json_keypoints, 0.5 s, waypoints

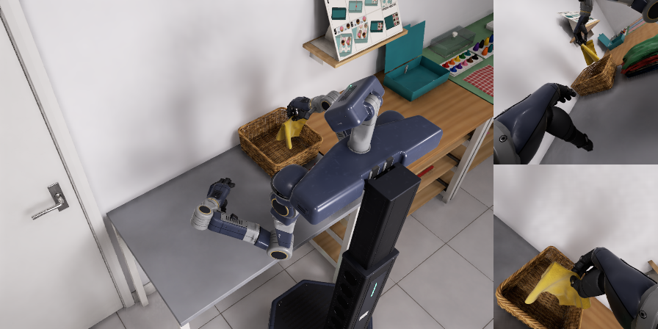R 521 -190 1098, 24 4 -97, 96 15 24, 0, tips 17 47 120, 21 61 124, 4 62 124, -12 59 121, -28 61 109. L 408 231 985, 28 -41 -87, -50 71 -50, 96, tips 15 9 124, 21 -103 125, 4 -103 126, -12 -104 122, -27 -100 104. Base. Camera -563 843 2389, 56 -40 -73, -59 -81 0
{"right": {"points": [492.7, -195.1, 1214.1, 511.8, -192.0, 1095.2, 530.9, -189.0, 1100.0], "thumb": [16.5, 46.5, 120.4], "index": [20.6, 61.1, 124.3], "middle": [4.3, 61.8, 124.3], "ring": [-12.3, 59.1, 121.3], "little": [-27.8, 61.0, 109.5]}, "left": {"points": [374.1, 279.9, 1088.9, 379.2, 271.7, 956.0, 436.8, 189.4, 1013.9], "thumb": [15.2, 9.3, 123.9], "index": [21.5, -102.9, 124.6], "middle": [3.7, -103.3, 125.7], "ring": [-12.4, -103.6, 121.6], "little": [-27.5, -100.4, 104.4]}, "base": [0.0, 0.0, 0.000]}

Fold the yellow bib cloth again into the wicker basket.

{"right": {"points": [489.4, -191.0, 1216.3, 508.6, -188.3, 1097.4, 527.7, -185.3, 1102.3], "thumb": [16.4, 51.4, 118.3], "index": [20.4, 55.1, 122.3], "middle": [4.4, 59.5, 123.4], "ring": [-12.3, 59.7, 121.3]}, "left": {"points": [371.0, 283.7, 1089.0, 376.5, 274.7, 956.2, 433.8, 193.0, 1014.4], "thumb": [15.5, 9.0, 124.0], "middle": [3.7, -103.4, 125.7], "ring": [-12.3, -103.3, 121.6], "little": [-27.8, -101.8, 103.7]}, "base": [17.0, -18.7, -0.001]}
